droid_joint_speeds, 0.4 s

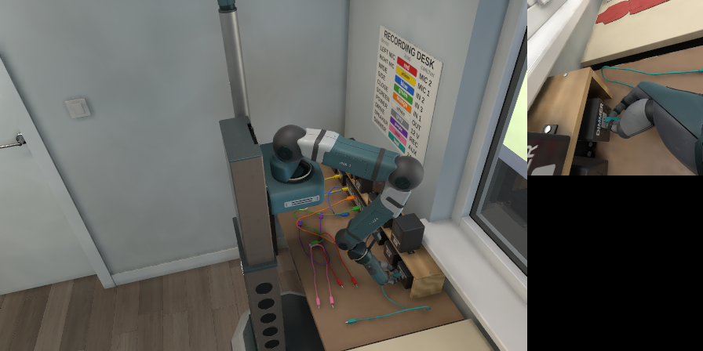R joints 35 91 122 -77 94, 371 -182 49, 83 15 -53, -14 -88 -46, 0, tips 14 39 123, 16 60 125, 7 45 63. Torso joints 804. Base. Camera -177 -996 1219, 11 79 -60, 97 -20 -9

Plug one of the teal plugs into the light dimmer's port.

[-0.02, 0.00, -0.03, 0.04, 0.06, 1.00, 0.000, 0.000, 0.000, 0.000, 0.000, 0.000, 0.000, 0.000, 0.000, 0.000, 0.000, 0.000, 0.000]
